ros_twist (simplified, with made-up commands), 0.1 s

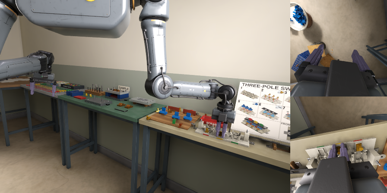R 98 -612 22, 0 0 -100, 58 82 0, 15. L 314 358 140, 10 20 -97, 38 -91 -15, 94. Base. Camera -573 -210 334, 98 -4 -21, -3 -100 5

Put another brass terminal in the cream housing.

right_twist: {linear: {x: 0.003, y: -0.001, z: -0.005}, angular: {x: 0.02, y: 0.03, z: 0.00}}
right_gripper: {position: 0.025}
left_twist: {linear: {x: 0.000, y: 0.000, z: 0.000}, angular: {x: 0.00, y: 0.00, z: 0.00}}
left_gripper: {position: 0.094}
cmd_vel: {linear: {x: 0.000, y: 0.000}, angular: {z: 0.00}}
